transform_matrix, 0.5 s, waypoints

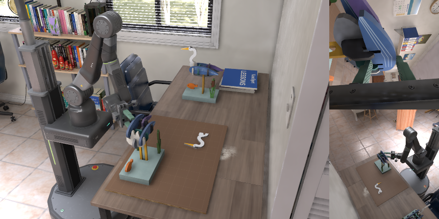R 455 -198 237, 77 -64 1, -1 1 100, 48. Base. Camera 946 -1159 952, -28 81 -52, 95 32 -3
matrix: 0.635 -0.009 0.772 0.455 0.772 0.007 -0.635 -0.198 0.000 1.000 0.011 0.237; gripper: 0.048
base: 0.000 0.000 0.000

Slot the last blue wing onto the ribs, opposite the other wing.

matrix: 0.635 -0.018 0.772 0.454 0.772 0.000 -0.635 -0.198 0.012 1.000 0.014 0.227; gripper: 0.038
